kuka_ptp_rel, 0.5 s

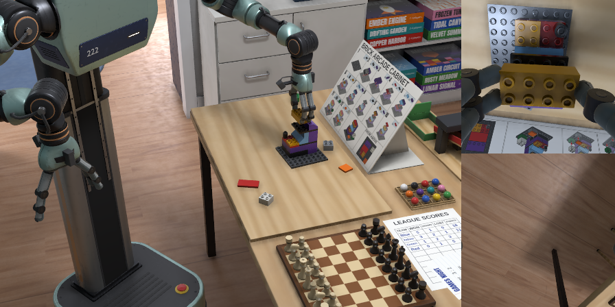R joints -3 72 133 74 -100 -49, 349 -358 326, 0 0 -100, 0 100 0, 126, tips 0 -75 146, 12 74 147, -12 74 147. L joints -15 61 101 59 -81 -20, 369 492 159, 0 0 -100, -87 49 0, 57, tips 0 38 145, 12 -36 146, -12 -37 146. Torso joints 767. Base. Camera 1321 -931 1107, -56 63 -54, 77 64 -3

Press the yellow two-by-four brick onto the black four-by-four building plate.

R: PTP_REL {A1 -0.06, A2 0.13, A3 0.07, A4 0.06, A5 0.12, A6 0.09}
L: PTP_REL {A1 -0.04, A2 -0.73, A3 -0.52, A4 -0.38, A5 0.23, A6 -0.83}
L: GRIP(42.6)
